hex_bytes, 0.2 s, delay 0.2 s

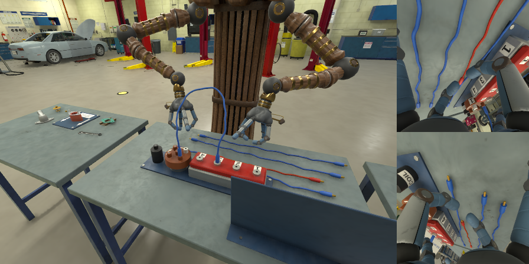R -91 504 890, 10 90 -42, 97 1 25, 27, tips 0 -23 163, 146 0 157, 0 23 163, -140 0 163. L 244 501 748, -33 89 -30, 64 -2 -76, 26, tips 0 23 163, 146 0 158, 0 -23 163, -146 0 158. Base. Camera 592, -1 51 86, 100 2 0

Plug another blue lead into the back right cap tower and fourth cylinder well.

76577C87D75292A613DD48008008008008008008008008008008008008AEAA57EA8CC88D9B7DD4800800800800800800800800800800800800800800800
